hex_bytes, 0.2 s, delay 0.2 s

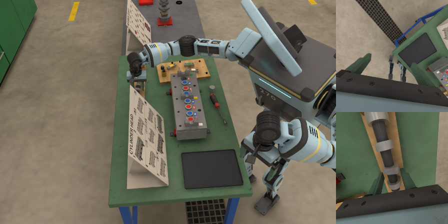R -220 1186 1332, -1 100 1, -100 -1 -3, 45. L 273 890 584, 0 100 0, -63 0 78, 110. Base. Camera 1229, -3 72 69, 100 4 0

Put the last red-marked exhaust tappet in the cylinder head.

8017FF7FF800800800EC3800800800800800800000800800800
